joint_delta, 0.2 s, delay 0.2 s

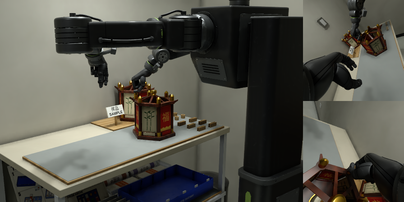R joints 87 20 -105 82 73 -39 27, 584 24 195, 0 0 -100, 71 71 0, 0, tips 29 55 86, 18 35 54, 4 34 54, -8 32 50, -19 32 46. L joints 92 82 -95 122 90 -50 -1, 451 275 285, 0 0 -100, -76 65 0, 34, tips 13 -16 104, 20 -63 106, 5 -63 105, -8 -34 56, -18 -33 50. Torso joints 817. Base. Camera -704 883 507, 79 -57 -22, -58 -81 0

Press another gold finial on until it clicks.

R474491495482477518505500t500500499i500500500m500500500r500500500l500500500 L500500500499500501499499t500500500i499500500m500500500r500499500l500500500 B500500500
